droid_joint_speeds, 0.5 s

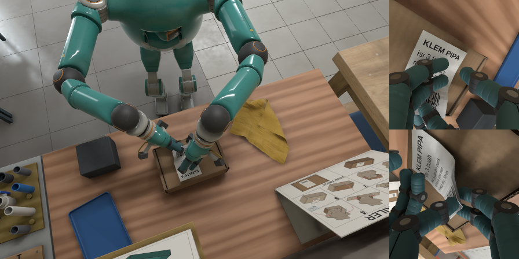R joints 111 42 -48 73 -91 77 6, 657 28 896, 19 55 -81, -62 -57 -54, 0, tips 0 -2 143, 12 12 149, -12 9 147. L joints 122 42 -58 56 -92 81 -6, 723 45 911, 28 -34 -90, 62 -65 44, 13, tips 0 16 146, 12 -15 147, -12 -14 147. Torso joints 304. Base. Camera 878 43 1646, -36 5 -93, 11 99 1

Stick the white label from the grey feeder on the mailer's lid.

[-0.01, 0.00, 0.00, 0.02, 0.00, 0.00, 0.01, 1.00, 0.000, 0.000, 0.000, 0.000, 0.000, 0.000, 0.000, 0.000, 0.000, -0.02, -0.01, -0.01, 0.00, -0.01, -0.03, 0.00, 0.90, 0.000, 0.000, 0.000, 0.000, 0.000, 0.000, 0.000, 0.000, 0.000, 0.000, 0.000, 0.000, 0.000]
